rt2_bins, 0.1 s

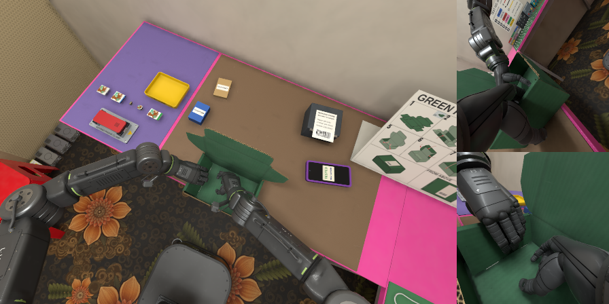R 537 27 817, -16 41 -90, 94 35 0, 22, tips 13 15 104, 13 63 105, 5 36 62, -9 33 55, -18 33 50. L 529 110 831, 26 -6 -96, 5 100 -5, 43, tips 13 -13 104, 18 -70 105, 3 -68 105, -10 -66 103, -23 -68 92. Base. Camera 430 -40 1556, 30 10 -95, 39 -92 2

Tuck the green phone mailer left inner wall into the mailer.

0 128 128 128 128 128 128 177 128 128 128 128 128 129 128 128 128 128 128 128 128 128 128 128 128 128 128 128 128 129 128 127 128 128 128 128 128 128 128 128 128 128 128 129 128 128 128 128
